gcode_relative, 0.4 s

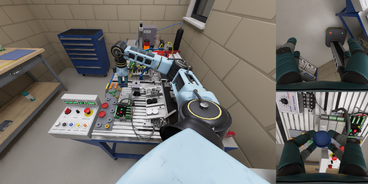R 501 -328 169, 1 0 -100, -74 67 -1, 25, tips 19 -21 130, 19 20 130, -19 21 130, -19 -22 130. L 379 301 304, 0 0 -100, 0 -100 0, 112, tips 19 66 131, 19 -66 131, -19 -66 131, -19 66 131. Base. Head -46 46. Camera 110 -58 570, 48 -50 -72, -72 -70 0

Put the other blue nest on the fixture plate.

T1 G91 G1 X-68.1 Y-68.9 Z13.5 A0.0 B0.0 C4.6 S10.5
